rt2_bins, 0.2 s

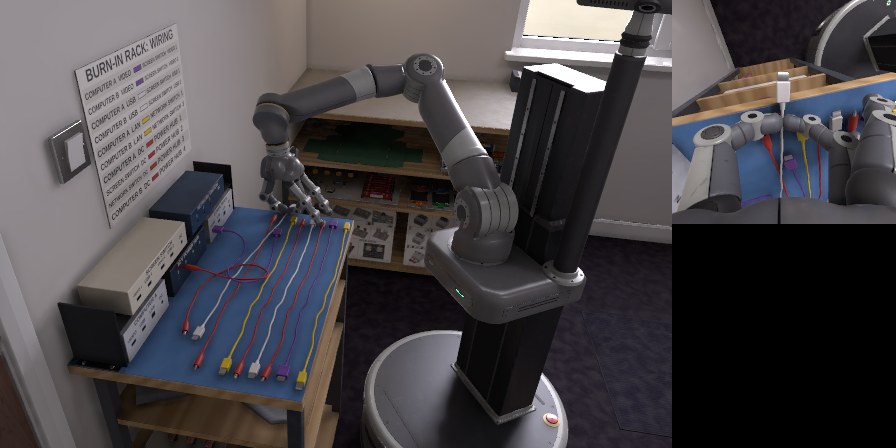R 427 -354 11, -10 10 -99, -70 70 14, 0, tips 0 -13 158, 30 108 170, 0 7 161, -30 107 170. Base. Camera 811 856 756, -34 -78 -52, -92 38 3

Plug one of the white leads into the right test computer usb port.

0 128 128 128 128 128 128 236 128 123 129 128 135 122 128 137 129 128 136 122 128 128 128
